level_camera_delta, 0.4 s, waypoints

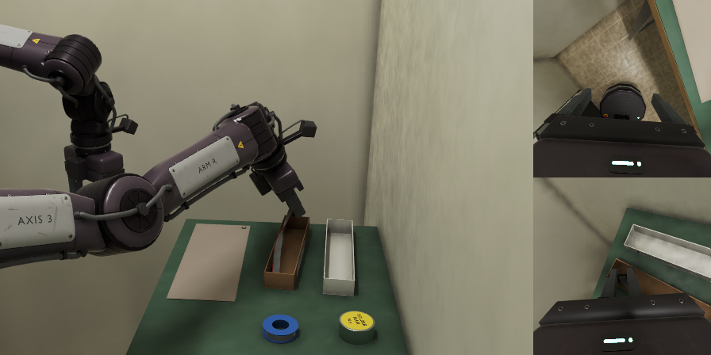R 62 464 1065, 41 85 32, 38 17 -91, 16. L -297 457 1007, 0 100 0, 77 0 -64, 110. Camera 530, 1 36 93, 100 -1 0

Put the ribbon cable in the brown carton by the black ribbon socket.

R500538508502500500484 L500500500
